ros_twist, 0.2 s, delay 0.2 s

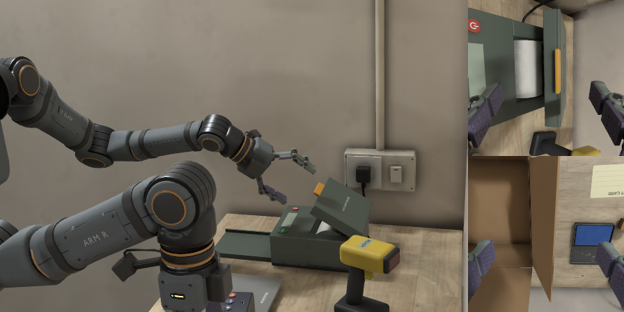R 641 -216 231, 0 0 -100, 0 100 0, 106. L 596 480 183, 70 34 -63, 67 0 74, 94. Camera 935 -815 736, -33 88 -33, 94 32 -8

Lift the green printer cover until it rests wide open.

right_twist: {linear: {x: 0.000, y: 0.000, z: 0.000}, angular: {x: 0.00, y: 0.00, z: 0.00}}
right_gripper: {position: 0.106}
left_twist: {linear: {x: 0.096, y: 0.003, z: -0.031}, angular: {x: 0.00, y: 0.00, z: 0.00}}
left_gripper: {position: 0.059}
